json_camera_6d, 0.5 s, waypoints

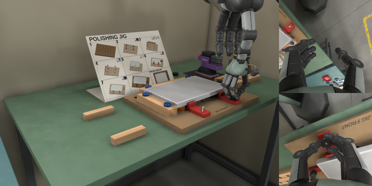R 387 5 963, -2 93 37, -94 11 -33, 24, tips 0 -20 144, 23 4 142, 0 23 147, -23 8 143. L 211 -91 522, -1 93 36, -3 36 -93, 54, tips 0 37 145, 23 -35 146, 0 -35 146, -23 -35 146. Base. Camera 405, 0 -93 -36
{"right": {"position": [0.387, 0.005, 0.963], "rotation": [0.344, 0.350, -0.871, -0.939, 0.107, -0.328], "gripper": 0.024, "thumb": [0.000, -0.020, 0.144], "index": [0.023, 0.004, 0.142], "middle": [0.000, 0.023, 0.147], "ring": [-0.023, 0.008, 0.143]}, "left": {"position": [0.211, -0.091, 0.522], "rotation": [1.000, 0.016, -0.026, -0.030, 0.359, -0.933], "gripper": 0.054, "thumb": [0.000, 0.037, 0.145], "index": [0.023, -0.035, 0.146], "middle": [0.000, -0.035, 0.146], "ring": [-0.023, -0.035, 0.146]}, "base": [0.000, 0.000, 0.000]}

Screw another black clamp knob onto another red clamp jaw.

{"right": {"position": [0.387, 0.004, 0.962], "rotation": [0.344, 0.352, -0.870, -0.939, 0.108, -0.327], "gripper": 0.010, "thumb": [0.000, 0.002, 0.134], "index": [0.023, 0.004, 0.142], "middle": [0.000, -0.004, 0.138], "ring": [-0.023, 0.002, 0.141]}, "left": {"position": [0.212, -0.090, 0.522], "rotation": [1.000, 0.016, -0.026, -0.030, 0.359, -0.933], "gripper": 0.054, "thumb": [0.000, 0.037, 0.145], "index": [0.023, -0.036, 0.146], "middle": [0.000, -0.034, 0.146], "ring": [-0.023, -0.035, 0.146]}, "base": [0.000, 0.000, 0.000]}
